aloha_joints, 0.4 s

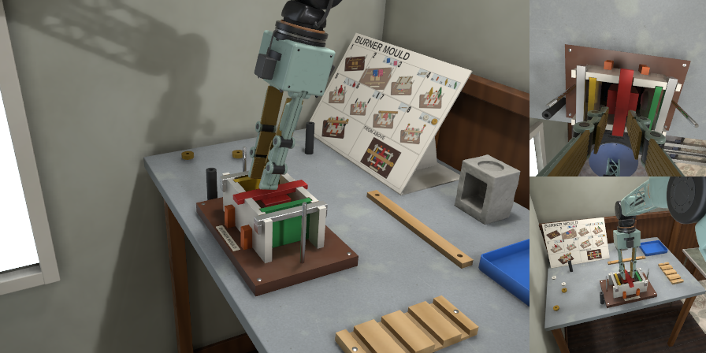R joints -4 57 62 1 75 3, 945 63 141, -25 0 -97, 0 -100 0, 36. Torso joints 123. Base. Camera 581 -729 571, 37 81 -45, 91 -41 0
[-0.063, 1.001, 1.090, 0.016, 1.307, 0.053, 0.21, 0.123, 0.000, 0.000, 0.000]

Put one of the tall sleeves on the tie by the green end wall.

[-0.142, 0.836, 1.426, 0.044, 1.012, 0.227, 0.24, 0.123, 0.000, 0.000, 0.000]
